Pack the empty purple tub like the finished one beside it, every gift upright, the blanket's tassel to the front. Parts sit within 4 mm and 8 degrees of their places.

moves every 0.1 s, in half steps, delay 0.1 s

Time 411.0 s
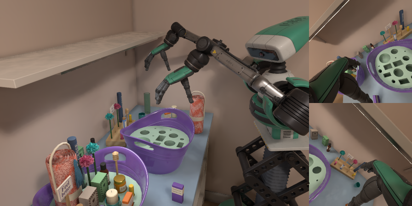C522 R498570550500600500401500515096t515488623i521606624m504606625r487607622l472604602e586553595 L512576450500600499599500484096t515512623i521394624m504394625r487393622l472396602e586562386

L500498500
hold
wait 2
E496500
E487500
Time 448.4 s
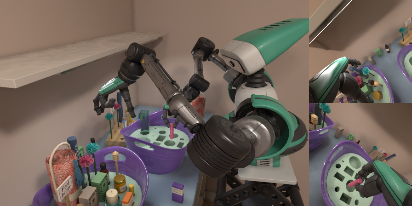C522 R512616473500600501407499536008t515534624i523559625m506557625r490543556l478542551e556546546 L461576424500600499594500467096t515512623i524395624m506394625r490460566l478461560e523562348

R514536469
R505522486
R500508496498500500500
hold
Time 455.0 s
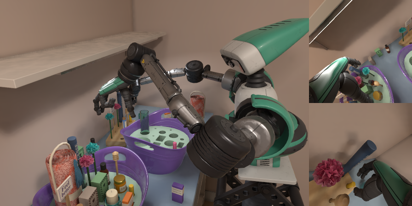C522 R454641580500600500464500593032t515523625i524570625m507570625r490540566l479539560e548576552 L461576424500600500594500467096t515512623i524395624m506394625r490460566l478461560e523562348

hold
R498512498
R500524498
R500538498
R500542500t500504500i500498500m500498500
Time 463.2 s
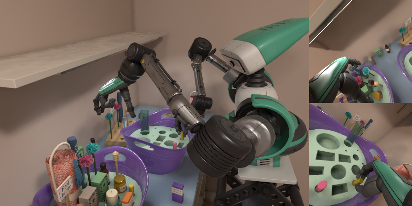C522 R525634489501600505449496586015t514533624i524562625m506564625r490543556l478542551e550545537 L461576424500600500594500467096t515512623i524395624m506394625r490460566l478461560e523562348

Rm500503500r500498507l501498506
Rr500499504l501500504
R500488500r500500502l500500503
R500466500r500500502l500500502e518480505
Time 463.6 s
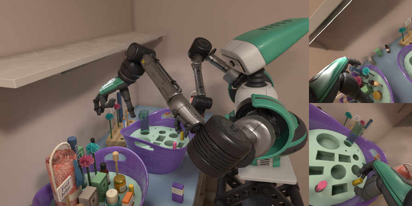C522 R525634489501600505449496586027t514526624i524568625m506568625r490541562l478540556e550545537 L461576424500600500594500467096t515512623i524395624m506394625r490460566l478461560e523562348

R500438506t501495500i500504500m501504500r500500502
R499416514
R496408534498500500500r500500502l500500501
R493412560494500498500t500499500
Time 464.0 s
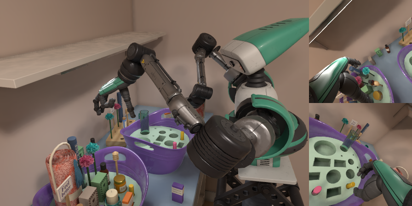C522 R525620490501600505449496586034t515522624i524571625m507572625r490541564l478540558e556541540 L461576424500600500594500467096t515512623i524395624m506394625r490460566l478461560e523562348

R492432588492500496500
R491458608490502496500r500499501l501499501
R488482618490502496500e594544589
R486500619490502496500e590552577
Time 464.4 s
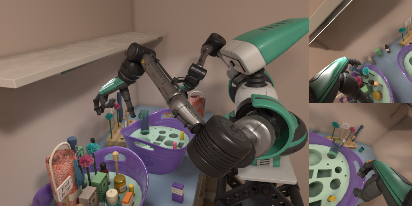C522 R523608508504600499449503586036t515521624i524572625m507572625r490540566l478540559e573542558 L461576424500600500594500467096t515512623i524395624m506394625r490460566l478461560e523562348

R486512619490502496500
R486522617488502495500
R488534616488502495500
R488544614490502496500
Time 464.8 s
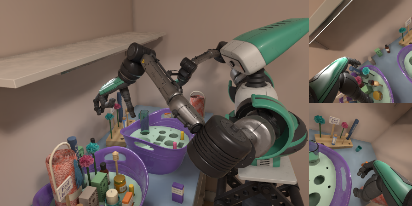C522 R520611532508599490450513586035t515521624i524572625m507572625r490540566l479539559e590555572 L461576424500600500594500467096t515512623i524395624m506394625r490460566l478461560e523562348

R486550611490502496500
R487556607490502495500e547546516
R487560605492502498500
R487558605494502498500
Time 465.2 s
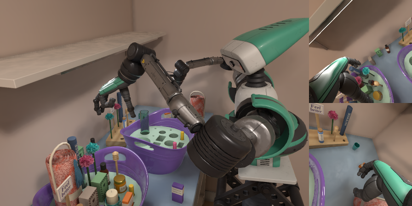C522 R518621553511598482452522585035t515521624i524572625m507572625r490540566l479539559e602567577 L461576424500600500594500467096t515512623i524395624m506394625r490460566l478461560e523562348

R487558605
R487558607498500500500
R487556603
R487554597
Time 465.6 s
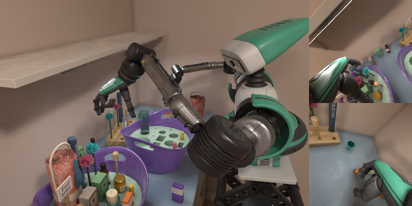C522 R516633575512597478453525584035t515521624i524572625m507572625r490540566l479539559e606574579 L461576424500600500594500467096t515512623i524395624m506394625r490460566l478461560e523562348

R490548580
R491540554e492514504
R495528528e494512504
R497514510e496508502
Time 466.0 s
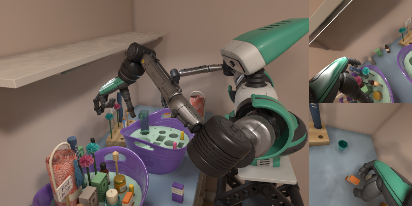C522 R514642589512597478452525584035t515521624i524572625m507572625r490540566l479539559e606577579 L461576425500600500594500467096t515512623i524395624m506394625r490460566l478461560e523562348

R498500504e498502500
Re498500500
hold
hold
hold
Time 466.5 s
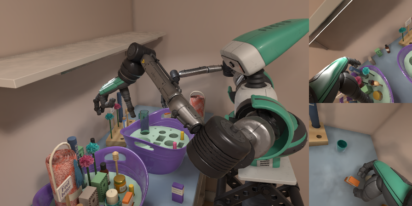C522 R514643590512597479452524585035t515521624i524572625m507572625r490540566l479539559e605578579 L461576424500600500594500467096t515512623i524395624m506394625r490460566l478461560e523562348

R500500498
R498500498
hold
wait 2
R500514500
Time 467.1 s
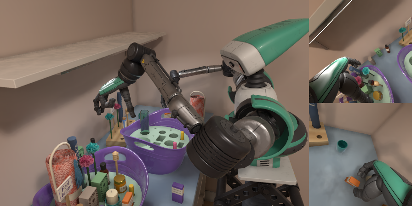C522 R513643590512597479452524585035t515521624i524572625m507572625r490540566l479539559e605577579 L461576424500600500594500467096t515512623i524395624m506394625r490460566l478461560e523562348

R500528500
R500542500
R500546500500498500500t500503500i500499500m500498500
R500542500t500505500i500497500m500496500
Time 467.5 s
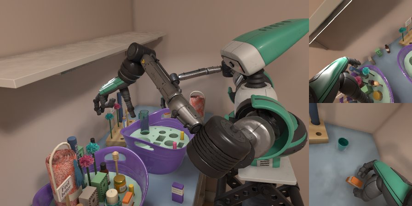C522 R513649590512597479452524584035t515521624i524572625m507572625r490540566l479539559e604578579 L461576424500600500594500467096t515512623i524395624m506394625r490460566l478461560e523562348

R500530500t500505500m500496500
R500514500t500505500i500497500m500496500
Rt500504500i500497500m500496500
Rt500504500i500497500m500496500
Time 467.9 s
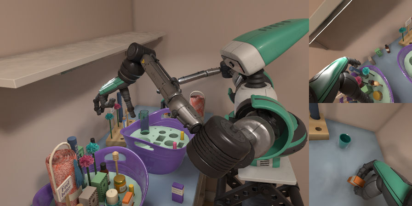C522 R513654590512597479452524584026t515527624i524568625m507568625r490540566l479539559e603579579 L461576424500600500594500467096t515512623i524395624m506394625r490460566l478461560e523563348

R502500500t500504500i500497500m500496500
Rt500504500i500497500m500496500
Rt500502500i500497500m500495500
Rt499499500i500497501m500501500
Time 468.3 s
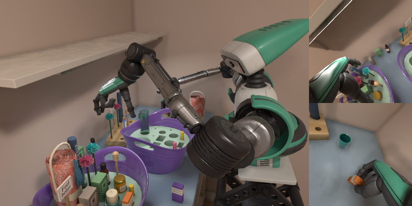C522 R513654590512597479452524584019t516530625i524565625m507563625r490540566l479539559e603579579 L461576424500600500594500467096t515512623i524395624m506394625r490460566l478461560e523562348

R500498500t500501500i500501501m500499500
R500488500t500507498i500500499m499498499
R500478500t501513496i499497498m499494498r500500497l500500498
R500474500t501515495i499495498m499493497
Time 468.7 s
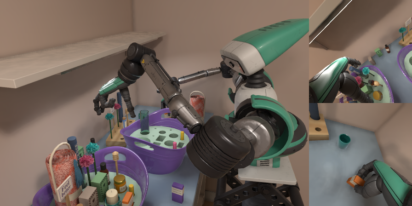C522 R513653590512597479452524584018t515531624i524565625m506563625r490540566l479539559e603579579 L461576425500600500594500467096t515512623i524395624m506394625r490460566l478461560e523563348

R500476500t501512496i499494498r500500497l501500497
R500484500t500510497m500493497r500500497l501501497
Rr500500497
Rr500500497l500500498
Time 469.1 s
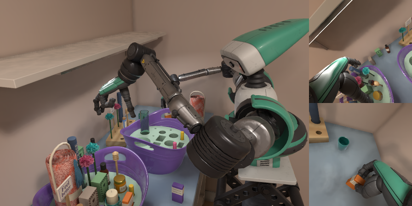C522 R513649590512597479452524584016t515533624i523564625m506563625r490540561l479540555e604579579 L461576424500600500594500467096t515512623i524395624m506394625r490460566l478461560e523562348

Rt500511497i499495499r500500497l500500498
hold
R500488496r500501497l500501498
R500466494
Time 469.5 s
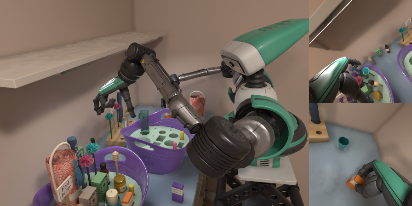C522 R513649590512597479452524584016t515533624i523564625m506563625r490540559l479540553e604579579 L461576424500600500594500467096t515512623i524395624m506394625r490460566l478461560e523562348

R501438484502496500500
R504416470502492502500i500495499r499501499l500501499
R507408450502486502500
R507408434502484504500
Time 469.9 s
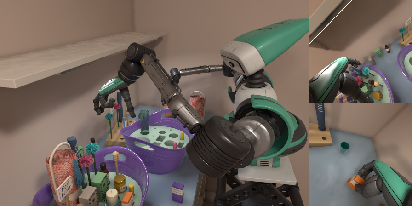C522 R514636586512597480449523583016t515533624i523564625m506563625r490541557l478541552e606578579 L461576425500600500594500467096t515512623i524395624m506394625r490460566l478461560e523562348

R508414422504482504500r500502499l500501499
R508422414504480504500e506480496
R511428406504478502500
R511432402504476504500
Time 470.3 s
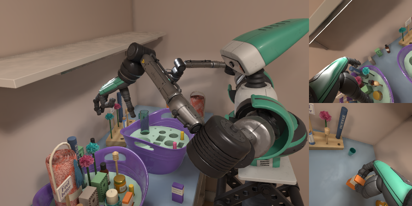C522 R515620570511598485437519576016t515533624i524564625m506563625r490543556l478542551e609576579 L461576425500600499594500467096t515512623i524395624m506394625r490460566l478461560e523562348

R511436400502476504500
R509438400502476504500
R509438402504476504500
R507436402504474504500
